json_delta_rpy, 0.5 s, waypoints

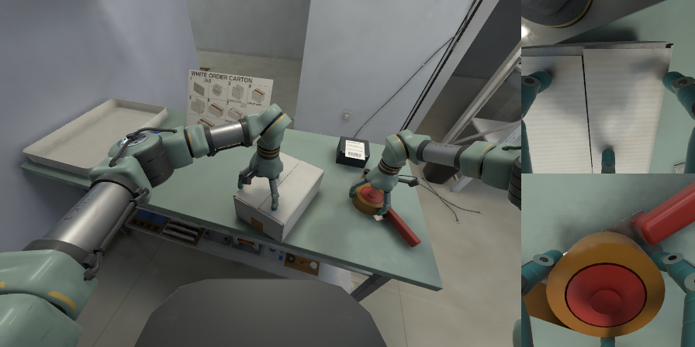R 558 -394 34, -1 0 -100, -67 74 0, 103, tips 0 -62 147, 51 29 147, -51 29 147. L 526 -11 130, 1 6 -100, 12 99 7, 131, tips 0 73 147, 64 -38 146, -63 -36 147. Base. Head 0 46. Camera 107 -2 634, 69 0 -72, 0 -100 0

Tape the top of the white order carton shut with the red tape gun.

{"right": {"position": {"x": 0.0, "y": -1.1, "z": -2.0}, "rotation": {"roll": 0.0, "pitch": -0.1, "yaw": -0.1}, "grip": 0.59, "thumb": {"thumb_x": 0.0, "thumb_y": 39.7, "thumb_z": -7.1}, "index": {"index_x": -49.1, "index_y": -28.1, "index_z": -17.4}, "middle": {"middle_x": 50.0, "middle_y": -27.9, "middle_z": -18.2}}, "left": {"position": {"x": -0.9, "y": 2.2, "z": -8.1}, "rotation": {"roll": 1.3, "pitch": -0.1, "yaw": 0.3}, "grip": 0.90, "thumb": {"thumb_x": 0.0, "thumb_y": 0.8, "thumb_z": 0.1}, "index": {"index_x": -0.2, "index_y": -0.8, "index_z": 0.1}, "middle": {"middle_x": 5.0, "middle_y": 4.3, "middle_z": 1.3}}, "base": {"forward": 0.1, "left": 0.2, "turn_left": 0.0}, "head": {"pan": 0.1, "tilt": 0.0}}
